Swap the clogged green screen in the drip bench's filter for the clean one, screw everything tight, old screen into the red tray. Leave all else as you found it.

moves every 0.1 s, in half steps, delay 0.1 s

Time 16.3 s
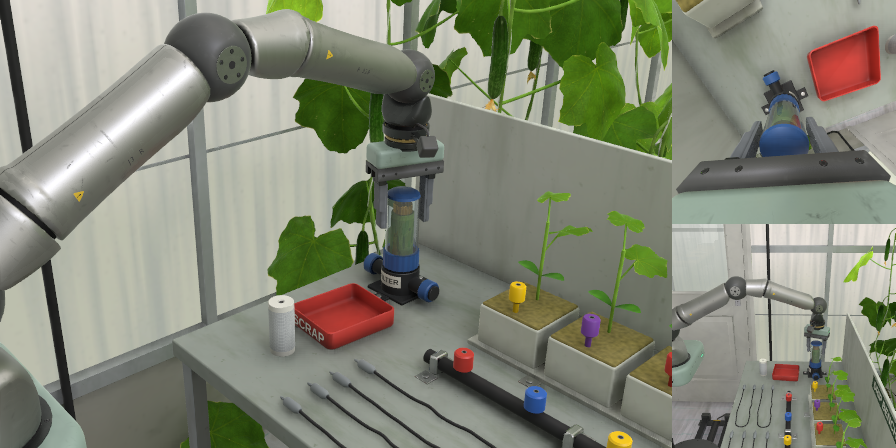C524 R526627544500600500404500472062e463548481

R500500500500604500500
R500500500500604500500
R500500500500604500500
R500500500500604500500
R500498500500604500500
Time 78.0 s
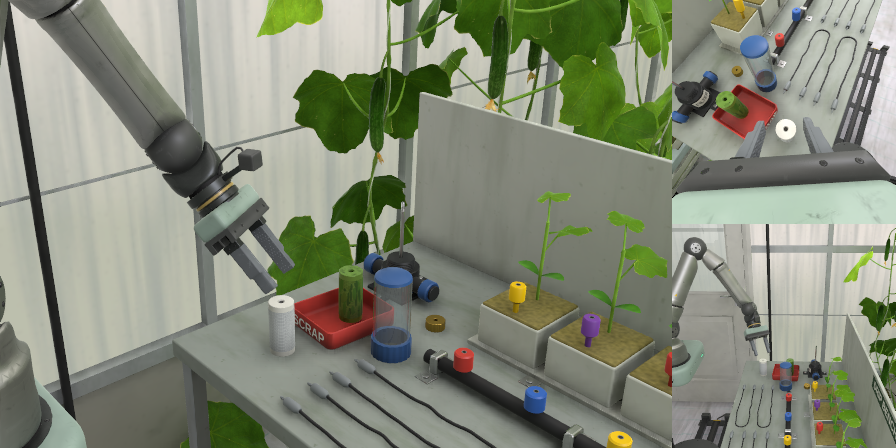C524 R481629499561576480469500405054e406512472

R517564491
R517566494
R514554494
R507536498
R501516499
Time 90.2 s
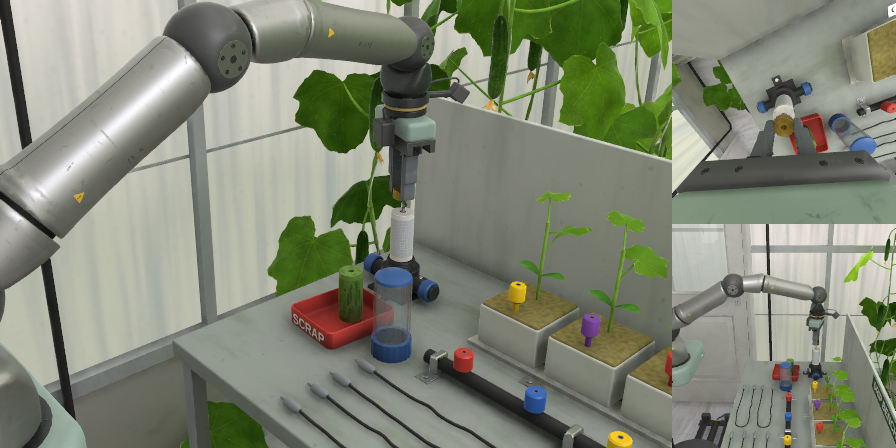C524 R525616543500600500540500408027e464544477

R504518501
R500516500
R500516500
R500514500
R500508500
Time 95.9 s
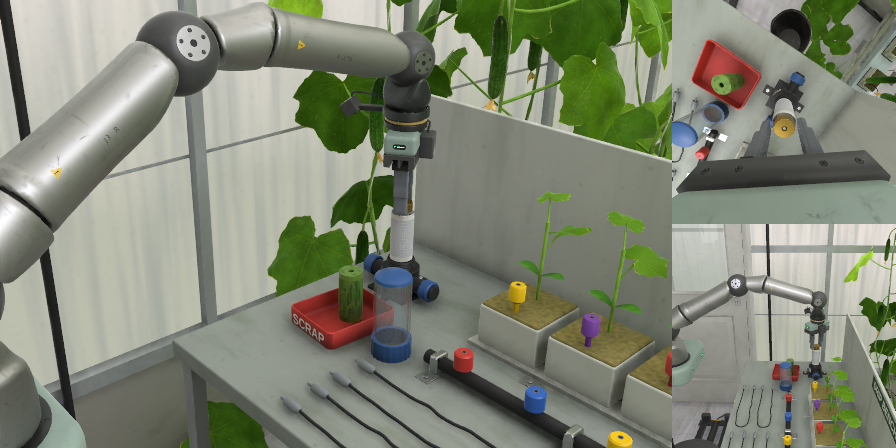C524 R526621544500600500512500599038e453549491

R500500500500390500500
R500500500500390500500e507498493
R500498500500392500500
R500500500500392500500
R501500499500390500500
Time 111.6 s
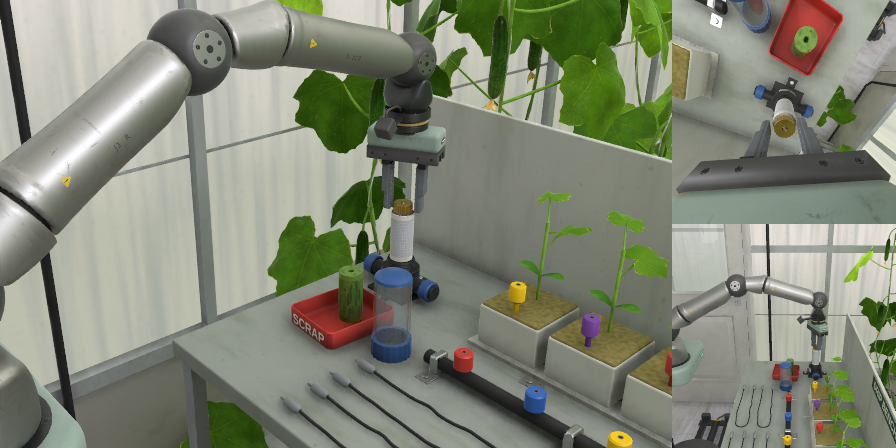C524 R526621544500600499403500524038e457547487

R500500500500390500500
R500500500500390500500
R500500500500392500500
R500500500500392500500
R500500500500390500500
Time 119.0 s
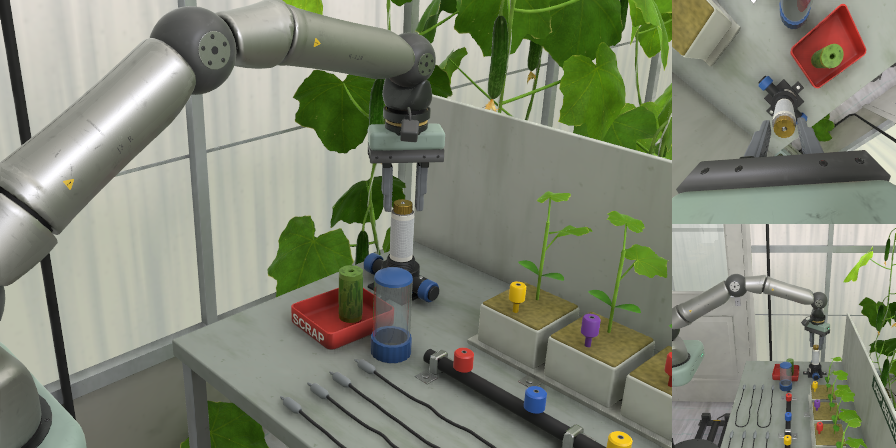C524 R526621544500600500401500483038e459547485

R500500500500392500500
R500500500500390500500e508500491
R500500500500390500500
R499500501500394500500
R500498500500410500500
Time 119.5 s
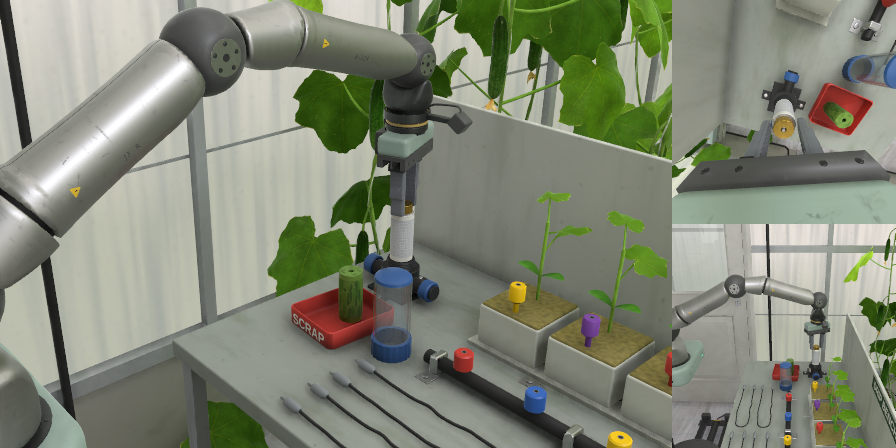C524 R526622544500600500465500406038e462546481

R500500500500430500500
R500500500500460500500
hold
hold
R500500500500500500462
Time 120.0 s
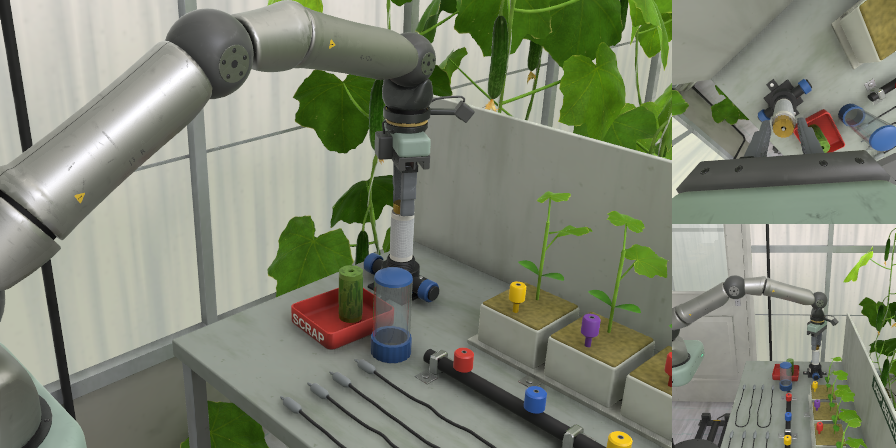C524 R526621544500600500517500402038e464546479

hold
hold
hold
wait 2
R500500497500528500500
R500500497500556500500
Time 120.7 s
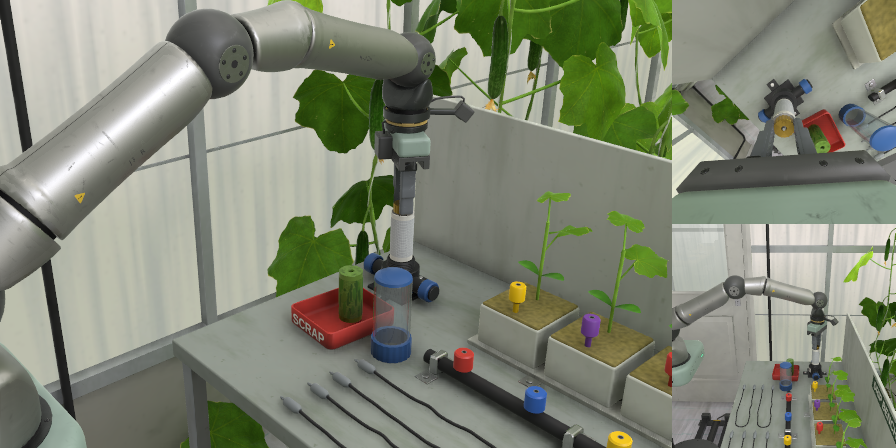C524 R526621544500600500518500402027e464546479

R500500497500580500500
R501500499500596500500
R501500499500604500500
R501500499500606500500
R501500499500606500500
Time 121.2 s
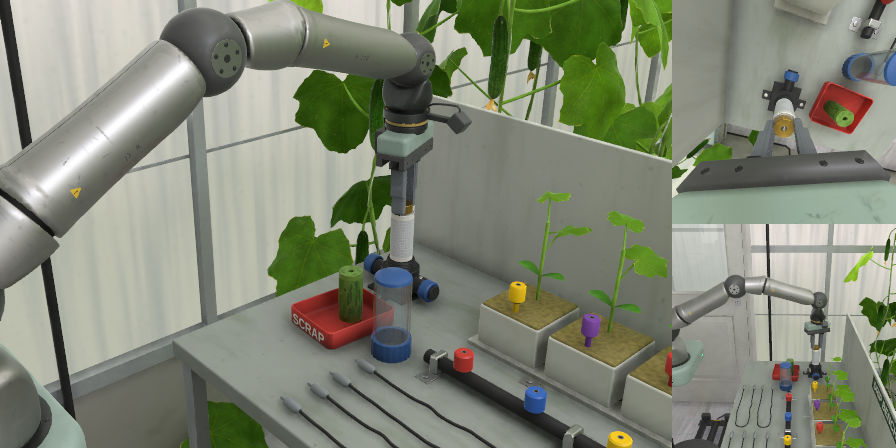C524 R526621544500600500445500416027e462546482

R501500499500606500500
R501500499500606500500
R501500499500606500500e485506519
R501500499500606500500
R501500499500606500500
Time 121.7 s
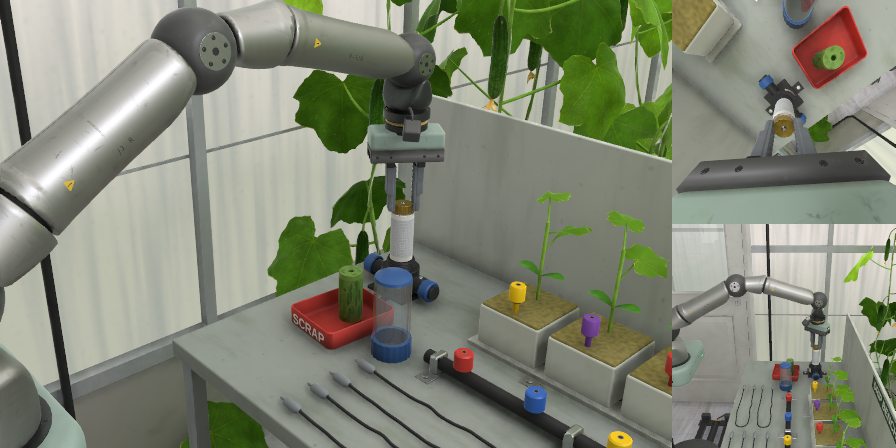C524 R526621544500600500400500500027e458547486

R501500499500606500500
R501500499500602500500
R501500499500588500500
R501500499500572500500
R501500499500556500500
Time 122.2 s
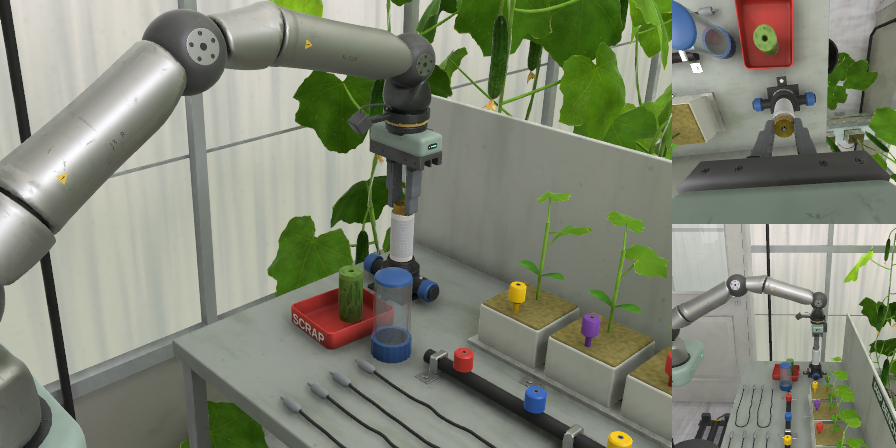C524 R526621544500600500441500581027e455548489

R501500499500544500500
R501500499500536500500
R501500499500530500500
R501500499500520500500
hold
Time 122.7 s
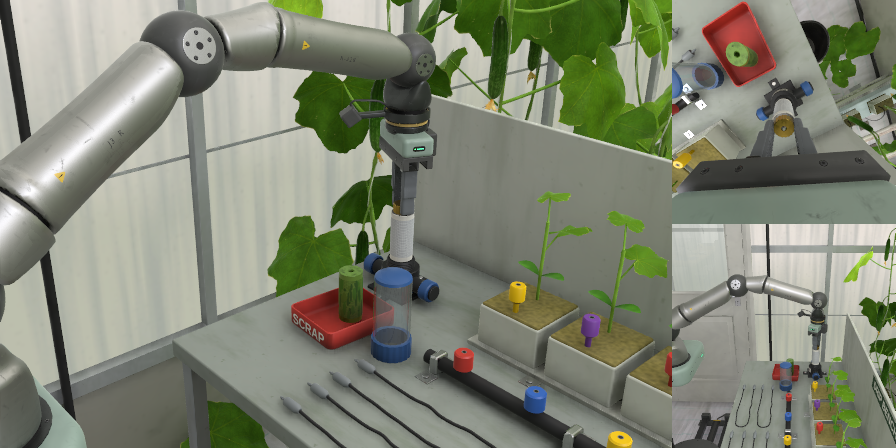C524 R526621544500600500474500597028e454549490

hold
R501500499500504500520
hold
hold
hold
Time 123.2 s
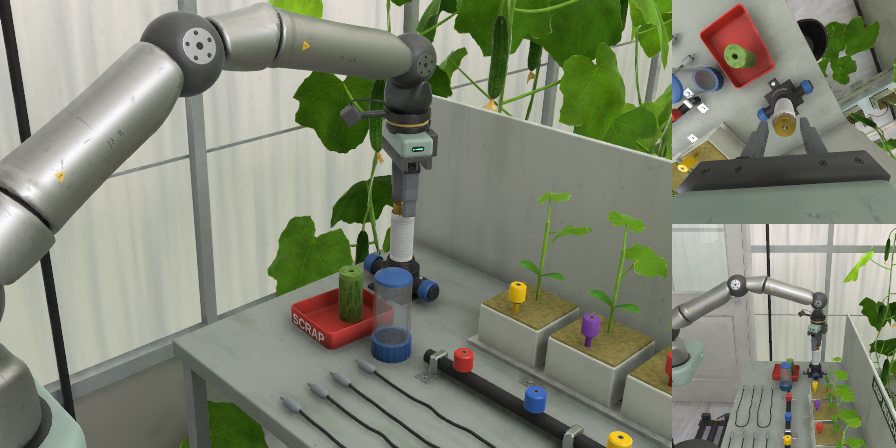C524 R526621543500600500477500597048e454549490

R499498501500498500500
R500488500500480500500
R499474499500456500505
R498460496500426500500
R500454489500404500503
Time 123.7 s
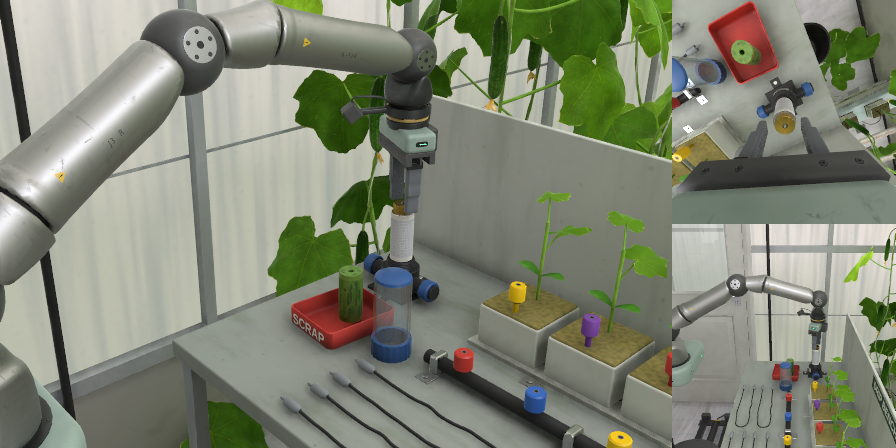C524 R526618543500600500455500590053e455546488

R498466473500394500500e497466477
R495482456500390500503
R492498445500388500500
R492508437500388500503
R492512434499386499500
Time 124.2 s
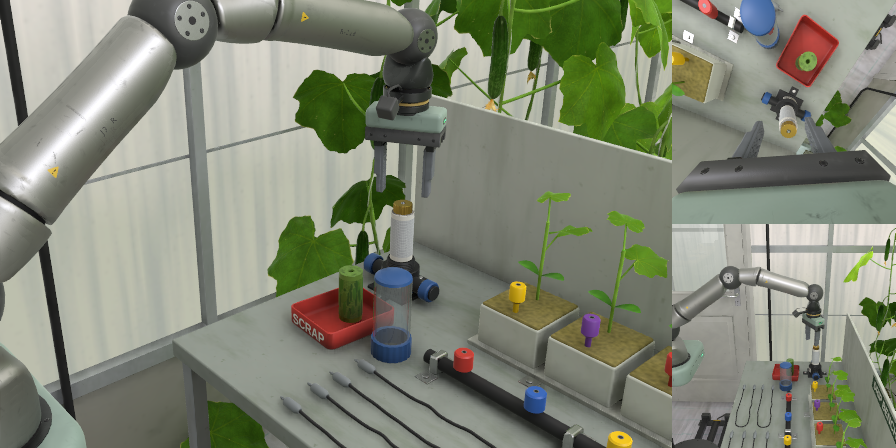C524 R525612534500600500402500519059e454537481

R490510432499386499503
R490510432500388500500
R492510431500388500503
R493510432500388500500
R492510434499388501503e502474449
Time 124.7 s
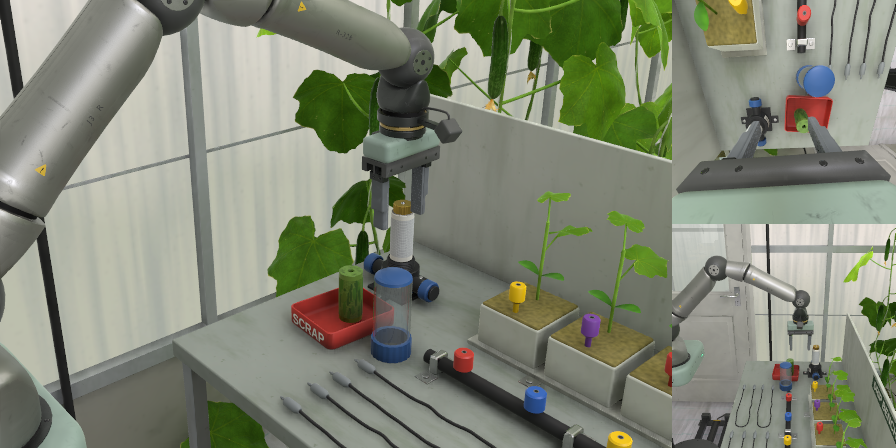C524 R522615516501600500436500423068e454525465

R493510435499392501500e499476452
R492510442500400500500
R493508455500424500500
R495506470500450500500
R498502487500474500500
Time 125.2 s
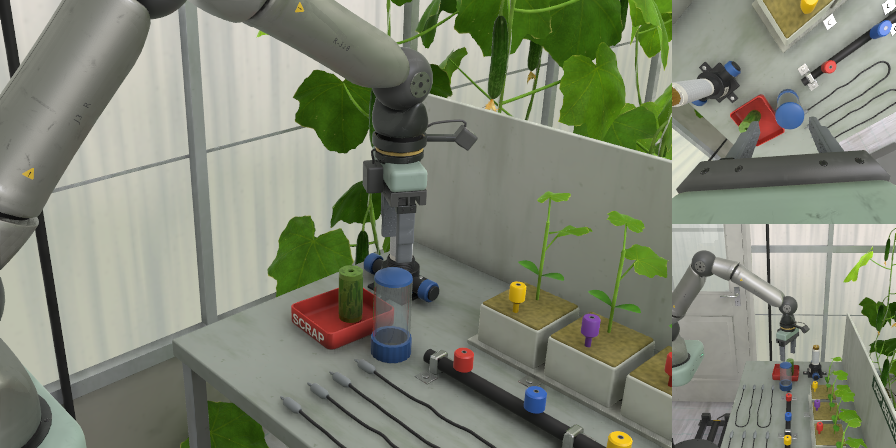C524 R520617500500600500524500403071e454519452

R500500494
hold
R500500500500500500500
hold
hold
R499520499
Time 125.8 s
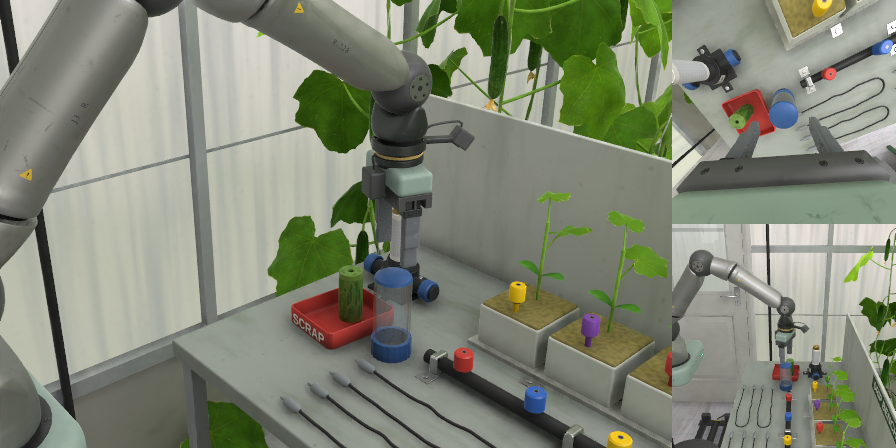C524 R520618498500600500535500406071e454518450

R499542499
R500558500
R500564500
R499564499
R500556500
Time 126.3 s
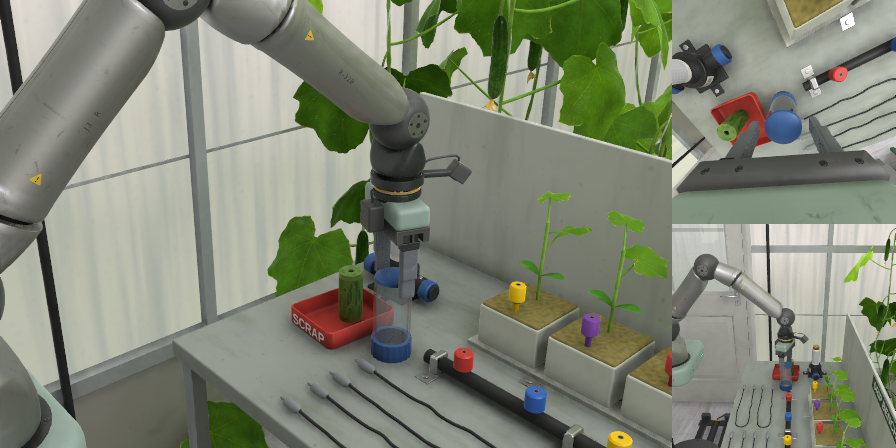C524 R520631497500600500535500406071e458522452

R500542500e521518501
R500528500e518514495
R500514500
R499504501
hold
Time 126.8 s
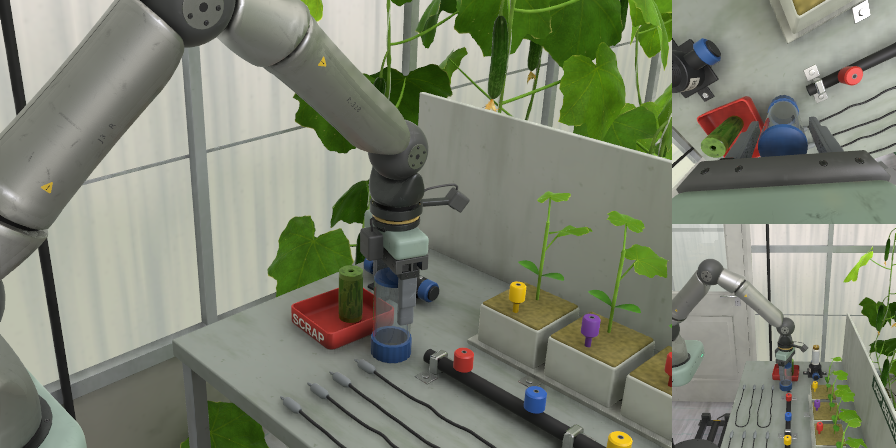C524 R520640498500600500535500406071e463526453

hold
R500500500500500500469
hold
hold
hold
R500496500
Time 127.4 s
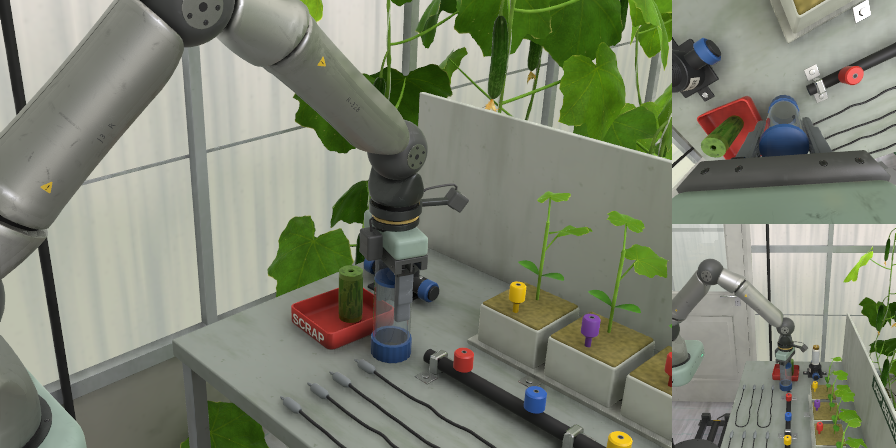C524 R520640498500600500535500406052e463526453

R500478500
R500454500
R500424500
R500404500
R501394499
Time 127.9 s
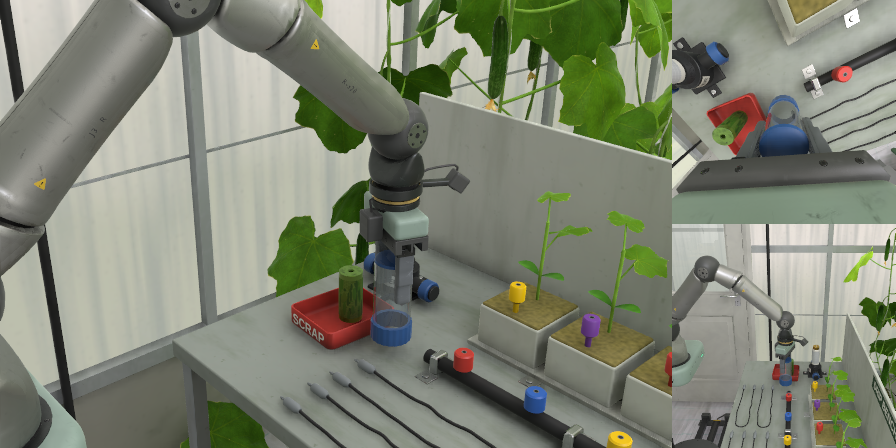C524 R520630498501600500535500406052e459522451

R501392501
R502394513500498500500
R502400527
R507420554499496501500
R512444580
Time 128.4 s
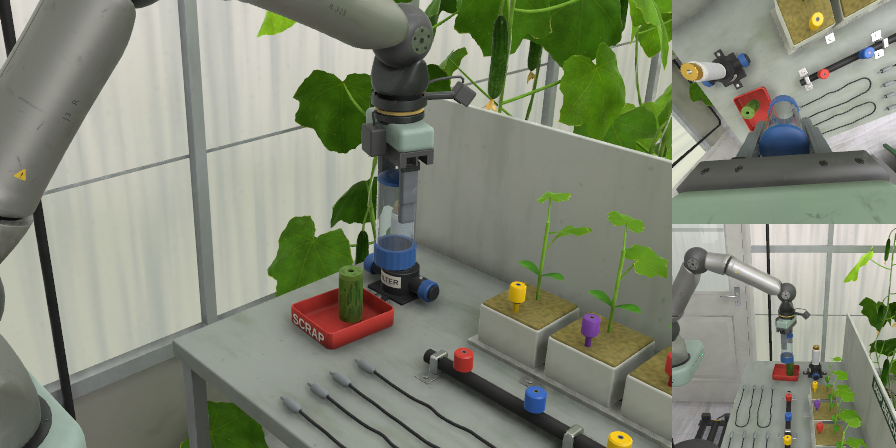C524 R520601500501600500536500407052e451515447

R515472600500496500500
R515490606501496499500
R515498606500496500500
R513502604500496500500
R512506592501496499500
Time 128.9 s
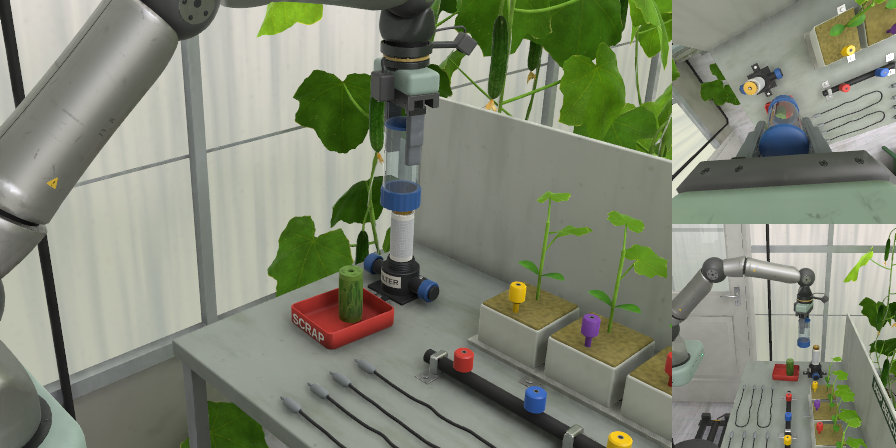C524 R524593526500600500540500408052e460528462

R510508573501496499500
R508518547
R505530524
R503520508
hold
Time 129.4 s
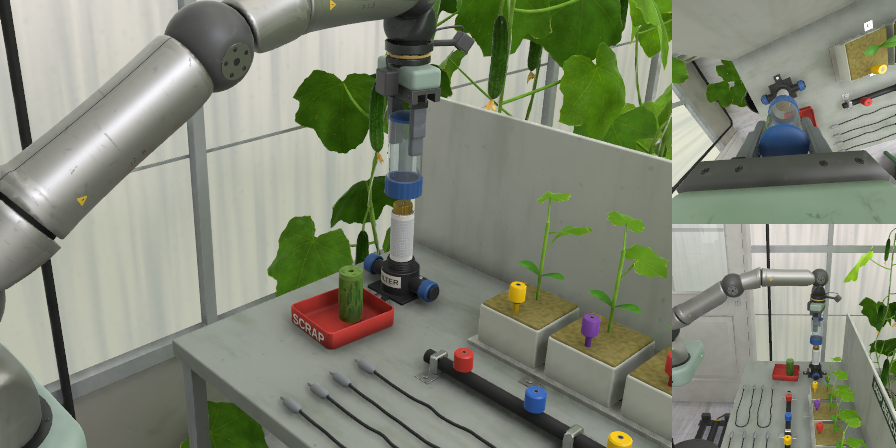C524 R526597543500600500542500409052e465544476

R500500500
hold
R500504500
R500522500
R499544501
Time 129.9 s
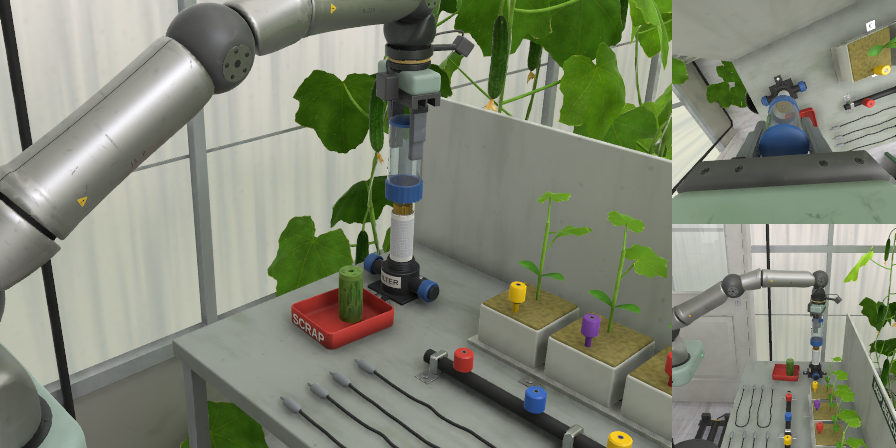C524 R526598544500600500542500409052e465544476

R499564499
R499574499
R500578500
R501574501
R500556500
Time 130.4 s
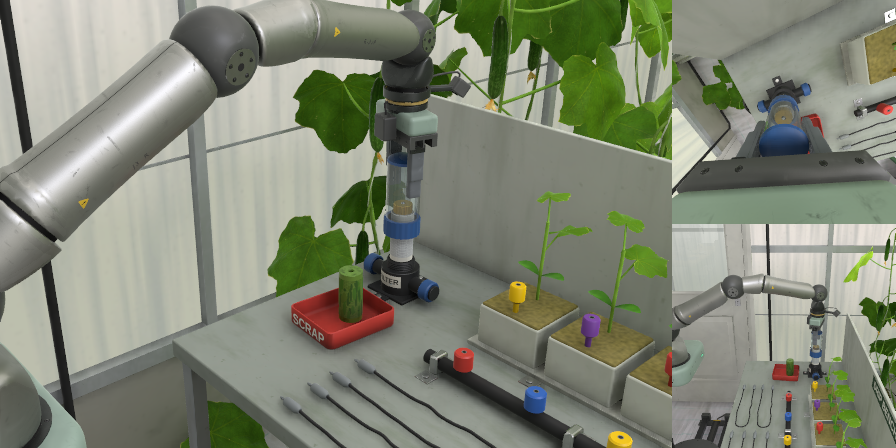C524 R526616544500600500542500409052e466545476

R500536500
R499526499
R500520500
R500510500
hold
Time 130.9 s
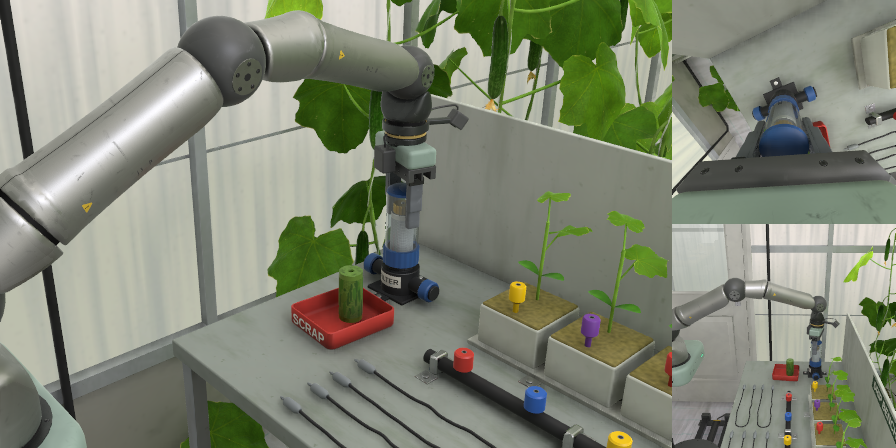C524 R526626544501600500542500409052e468548477

hold
R500504500500526500500
R500504500500556500500e489498512
R500504500500580500500
R500504500500598500500
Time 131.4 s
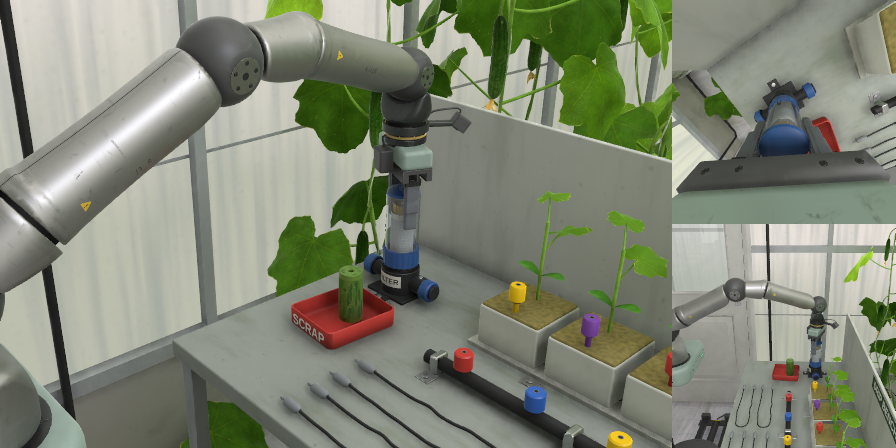C524 R526626544501600500523500403052e467548478

R500504500500606500500
R500502500500606500500
R500502500500606500500
R499502499500608500500
R499502499500606500500
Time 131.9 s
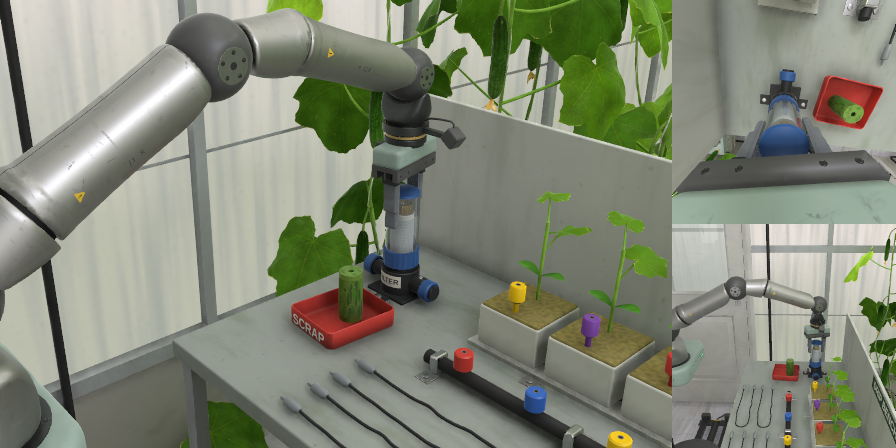C524 R526627544500600499433500425052e463548481

R499502499500606500500
R499502499500606500500
R499502499500606500500e482502519
R499502499500606500500
R499502499500606500500
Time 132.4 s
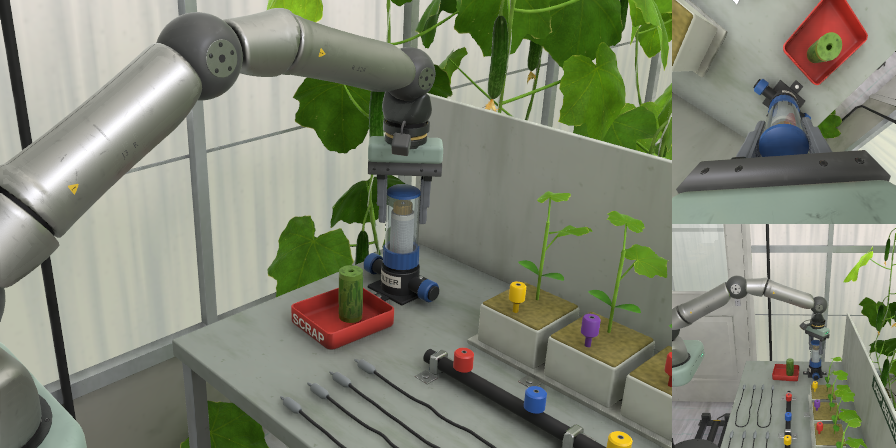C524 R526627544500600499401500517052e459548485

R499502499500606500500
R499502499500604500500
R499502499500606500500
R499502499500606500500
R499502499500606500500
